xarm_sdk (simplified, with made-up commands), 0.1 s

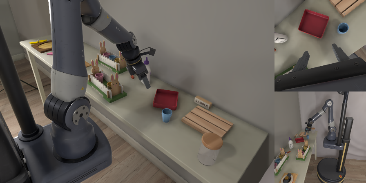R 446 92 1010, 39 -9 -92, -22 -97 0, 70. Base. Camera -64 -529 1501, 50 66 -56, 81 -59 2
arm.set_servo_cartesian([445.6, 92.1, 1009.5, -179.9, -23.3, -13.0])
arm.set_gripper_position(544)
base.move(0.0, 0.0, 0.0)

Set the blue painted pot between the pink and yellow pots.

arm.set_servo_cartesian([455.6, 40.5, 991.6, -180.2, -23.5, -9.9])
base.move(-0.1, 0.0, 0.0)
